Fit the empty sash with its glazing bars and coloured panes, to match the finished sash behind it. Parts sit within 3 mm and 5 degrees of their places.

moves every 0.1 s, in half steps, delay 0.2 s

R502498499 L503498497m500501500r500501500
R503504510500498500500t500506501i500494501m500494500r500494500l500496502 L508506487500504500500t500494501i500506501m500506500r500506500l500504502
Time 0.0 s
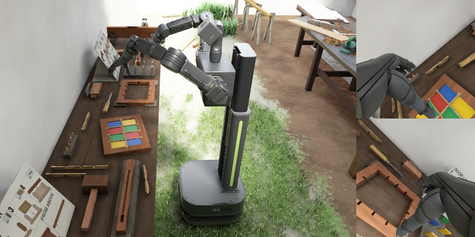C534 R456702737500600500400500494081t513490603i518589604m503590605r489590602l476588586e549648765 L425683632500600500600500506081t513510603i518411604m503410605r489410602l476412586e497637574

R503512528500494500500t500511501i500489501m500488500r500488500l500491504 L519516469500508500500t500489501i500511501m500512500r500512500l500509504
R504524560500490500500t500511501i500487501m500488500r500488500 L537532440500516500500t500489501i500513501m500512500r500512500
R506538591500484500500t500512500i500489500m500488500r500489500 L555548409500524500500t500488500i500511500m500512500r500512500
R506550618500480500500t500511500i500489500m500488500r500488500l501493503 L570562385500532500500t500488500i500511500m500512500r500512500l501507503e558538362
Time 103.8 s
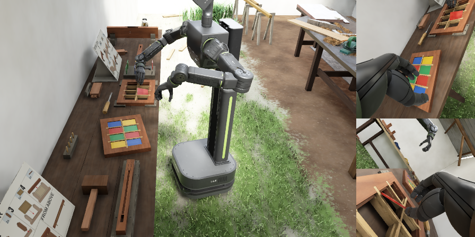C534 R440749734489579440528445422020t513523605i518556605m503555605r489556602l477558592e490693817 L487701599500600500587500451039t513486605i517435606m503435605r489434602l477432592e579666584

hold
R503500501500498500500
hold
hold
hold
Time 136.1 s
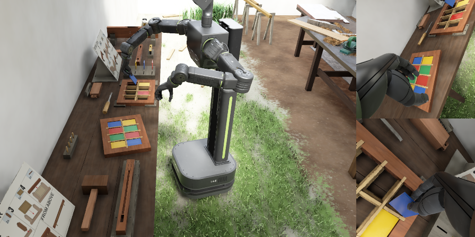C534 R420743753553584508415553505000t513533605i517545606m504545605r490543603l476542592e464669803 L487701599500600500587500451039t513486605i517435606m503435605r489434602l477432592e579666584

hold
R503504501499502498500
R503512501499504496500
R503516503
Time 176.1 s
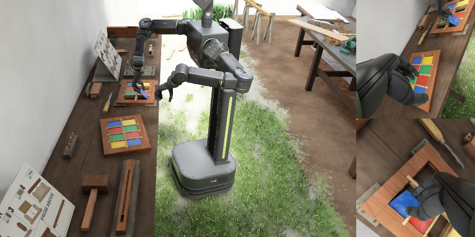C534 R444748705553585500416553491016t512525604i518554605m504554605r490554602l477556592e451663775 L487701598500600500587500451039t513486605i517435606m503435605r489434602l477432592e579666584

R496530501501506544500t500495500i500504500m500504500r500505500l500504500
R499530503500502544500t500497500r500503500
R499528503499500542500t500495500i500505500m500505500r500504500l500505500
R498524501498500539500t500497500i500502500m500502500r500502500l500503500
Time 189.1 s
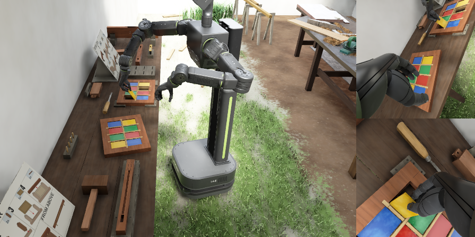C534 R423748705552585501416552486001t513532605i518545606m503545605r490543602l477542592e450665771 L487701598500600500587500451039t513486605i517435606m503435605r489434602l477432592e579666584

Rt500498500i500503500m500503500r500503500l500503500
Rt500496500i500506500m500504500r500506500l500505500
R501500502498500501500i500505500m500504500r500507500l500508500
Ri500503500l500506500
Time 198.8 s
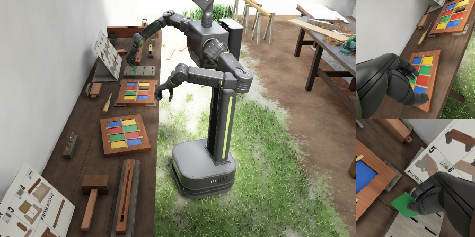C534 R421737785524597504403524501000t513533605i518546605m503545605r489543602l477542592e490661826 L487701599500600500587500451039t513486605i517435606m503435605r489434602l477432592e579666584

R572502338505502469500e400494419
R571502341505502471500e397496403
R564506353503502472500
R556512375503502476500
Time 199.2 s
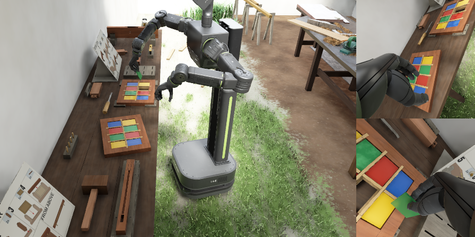C534 R433737757541591506409541503000t513533605i518546605m503545605r489543602l477542592e475660816 L487701599500600500587500451039t513486605i517435606m503435605r489434602l477432592e579666584

R538526414503502482500t499510497i499494498r500499500
R523538455501502489500
R510534484
hold
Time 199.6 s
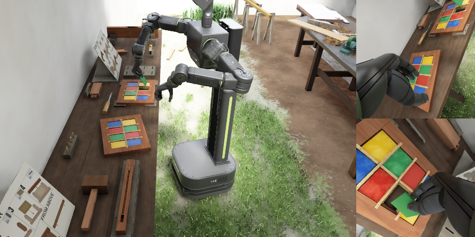C534 R441740738552585508414551505000t513533605i517546606m503545605r489544602l477542592e462660802 L487701598500600500587500451039t513486605i517435606m503435605r489434602l477432592e579667584

hold
hold
R502500499
hold
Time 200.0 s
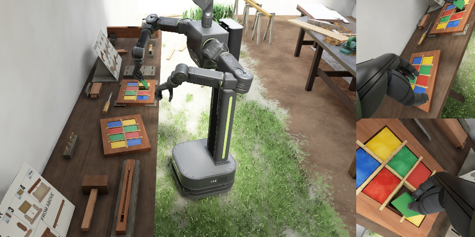C534 R442743737553585507415553505000t513534605i517547606m503546605r489544602l477542592e461663799 L487701599500600500587500451039t513486605i517435606m503435605r489434602l477432592e579667584

hold
R503502501496500495500
R505504503493500490500
R505506503
R505508503
R503512501
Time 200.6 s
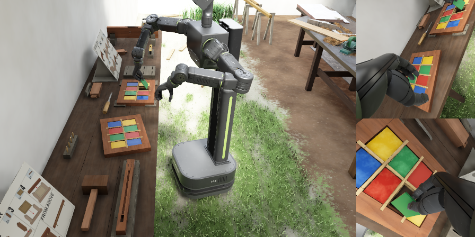C534 R442744737554584506416554505000t513534605i517547606m503546605r489544602l477542592e461663799 L487701598500600500587500451039t513486605i517435606m503435605r489434602l477432592e579667584

R503514501
R503510497
R505506496497500499500
R506504498491494499500
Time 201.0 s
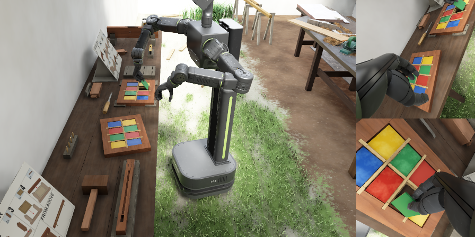C534 R442745737557582505418557504000t513534605i517547606m503546605r489544602l477542592e461664799 L487701599500600500587500451039t513486605i517435606m503435605r489434602l477432592e579667584

R506504504483486499500i500492497m500499500
R505504509477482499500
R506504513477480499500
R509504510481486500500
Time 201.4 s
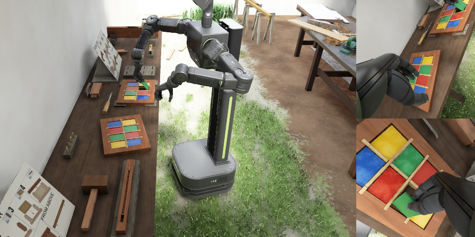C534 R443746736557582503418557500000t513533605i517547606m503546605r489543602l477542592e462665800 L487701598500600500587500451039t513486605i517435606m503435605r489434602l477432592e579667584

R511502507
R509504503
R507504502t499507497i500495498
Rt500502499i500498499m500499500r500499500
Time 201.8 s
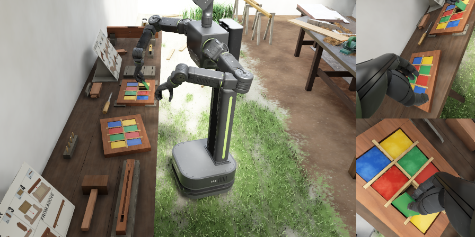C534 R444747737557582499419556486000t512533605i518546606m503546605r489544602l477542592e465666805 L487701599500600500587500451039t513486605i517435606m503435605r489434602l477432592e579667584

R503502501t500499500i500501500m500501500r500501500l500501500
Rt500499500i500502500m500502500r500502500l500502500
Rt500499500i500502500m500503500r500503500l500503500
Rt500498500i500503500m500503500r500503500l500503500
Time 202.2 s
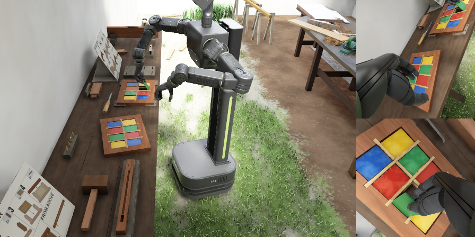C534 R445748738557582499419556486002t512532605i518547605m503546605r489544602l477542592e465666805 L487701599500600500587500451039t513486605i517435606m503435605r489434602l477432592e579667584

Rt500494500i500505500m500506500r500507500l500507500
Rt500495500m500504500
Rl500506500
Rt500499499l500505500
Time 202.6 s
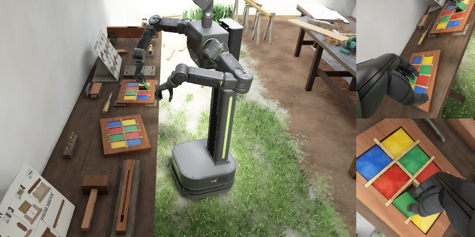C534 R445748738557582499419556486008t512530605i518550605m503550605r489548602l477546592e465666805 L487701599500600500587500451039t513486605i517435606m503435605r489434602l477432592e579667584

R501500502503502501500t500499499i500501500m500501500r500502500l500505500
R494504502511510513500t500498500i500502500m500502500r500503500l500504500e489494487
R487510500517518526500i500502500m500502500l500503500
R485518500514518537500t500496500i500504500m500504500r500504500l500504500
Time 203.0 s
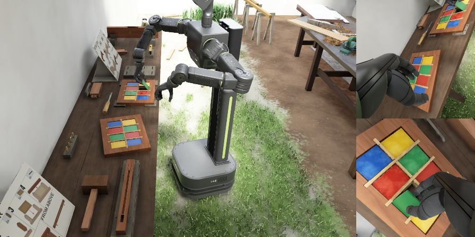C534 R445748738557582499419556486014t512526604i518553606m503552605r489552602l477554592e465666805 L487701599500600500587500451039t513486605i517435606m503435605r489434602l477432592e579667584

R487524500508512544500t500498500i500502500m500502500r500502500l500502500
R494528500502506546500t500495500i500504500m500505500r500504500l500505500
R498530501500502546500t500498500i500501500m500502500r500502500l500502500
R498528501499500542500t500495500i500504500m500505500r500505500l500505500
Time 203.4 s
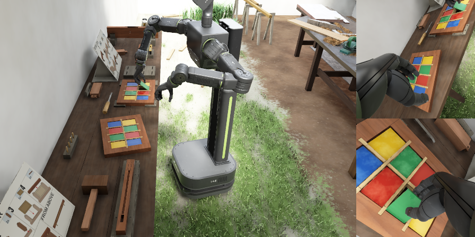C534 R442751738543590501410543497021t512523605i518557606m503556605r489556602l477558592e464666803 L487701598500600500587500451039t513486605i517435606m503435605r489434602l477432592e579667584

R498524501498500539500t500498500i500501500m500501500r500502500l500501500
R497518499497500530500t500494500i500505500m501506500r500505500l500506500
R496512499497500524500t500498500i500501500m501501500r500501500l500502500
R496506499499500515500t500494500i500506500m500506500r500505500l500506500
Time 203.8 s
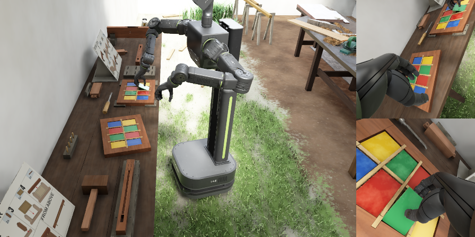C534 R441756738522598501402522498028t512519605i518560606m503560605r489561602l477562592e465671804 L487701599500600500587500451039t513486605i517435606m503435605r489434602l477432592e579667584

R494502502
hold
R496498501501500502500m500501500
hold
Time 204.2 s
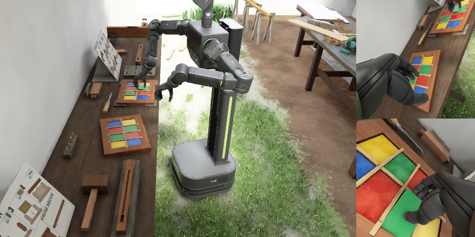C534 R439757737511599500401511498038t512514605i518565606m503565605r489565602l477567592e466673804 L487701599500600500587500451039t513486605i517435606m503435605r489434602l477432592e579667584

hold
hold
hold
hold
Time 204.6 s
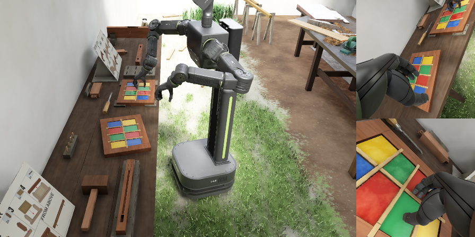C534 R439757737511599501401511498041t512513605i518566606m503566605r489566602l477568592e465673804 L487701599500600500587500451039t513486605i517435606m503435605r489434602l477432592e579667584

hold
R501500504
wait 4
R501482508499500503500t501495500i500505500m500505500r500506500l500505500
R501462516t501490500i500510500m500510500r500511500l500509499e513478521
R501430529500500506500e525460540
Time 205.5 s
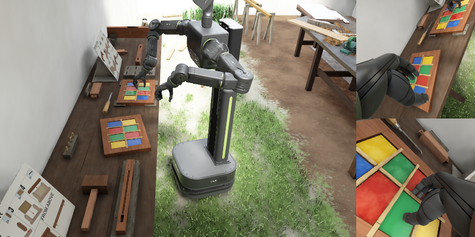C534 R439757738511599501401511498041t512512605i518566606m503566605r489566602l477568592e466673804 L487701599500600500587500451039t513486605i517435606m503435605r489434602l477432592e579667584

R501404542501500508500m500506500e540452552
R499384551501500510500t500497500e556444568
R499372555499500511500l500501500
R501372554499500511500
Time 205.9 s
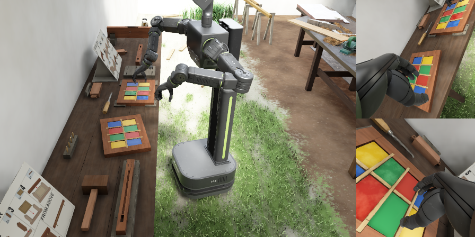C534 R438747742507600500400507498060t513503605i518576606m503576605r489577602l477577591e469668809 L487701599500600500587500451039t513486605i517435606m503435605r489434602l477432592e579666584

R501382550499500509500
R502406539500500506500
R501432529
R501460516501500504500
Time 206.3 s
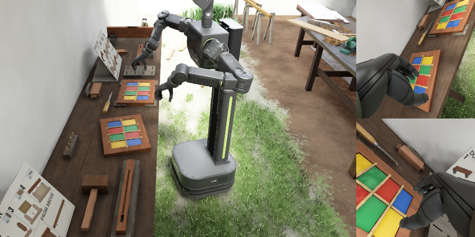C534 R438727750502600500400502498062t513502605i518576606m503576605r489577602l476578591e480661820 L487701599500600500587500451039t513486605i517435606m503435605r489434602l477432592e579667584

R501480508501500502500
hold
hold
hold
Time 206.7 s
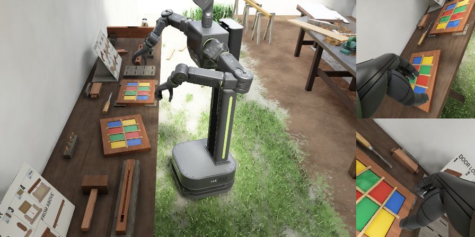C534 R438721753500600500400500498062t513502605i518576606m503576605r489577602l476578591e486660824 L487701599500600500587500451039t513486605i517435606m503435605r489434602l477432592e579667584

hold
R501500502
hold
hold
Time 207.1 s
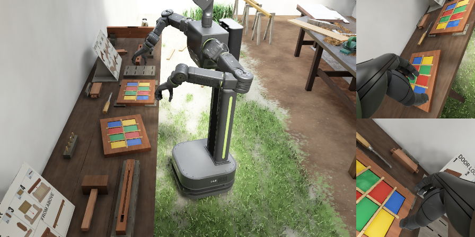C534 R438721753500600500400500498062t513502605i518576606m503576605r489577602l476578591e486660824 L487701599500600500587500451039t513486605i517435606m503435605r489434602l477432592e579667584

R503500501
hold
hold
hold
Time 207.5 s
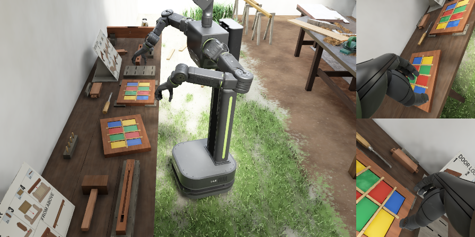C534 R438721753500600500400500498062t513502605i518576606m503576605r489577602l476578591e486660824 L487701599500600500587500451039t513486605i517435606m503435605r489434602l477432592e579667584

done
